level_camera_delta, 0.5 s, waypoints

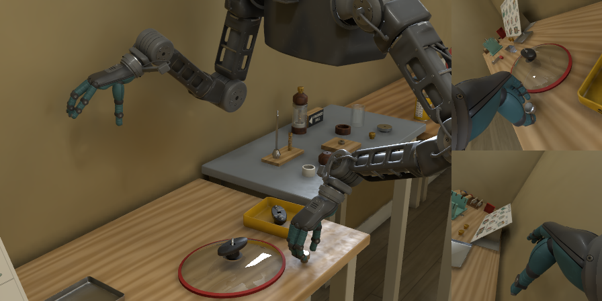R -309 477 1431, -30 94 -16, -81 -34 -48, 96, tips 15 -12 123, 21 106 124, 4 106 125, -13 107 122. L 190 788 1343, 0 100 1, 84 0 55, 34, tips 15 -22 125, 21 -71 126, 4 -71 125, -13 -72 122. Base. Camera 1622, 0 37 93, 100 0 0

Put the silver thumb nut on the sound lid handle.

R500500500 L500509500500500500471t500490500i500511500m500510500r500512500 B500500500
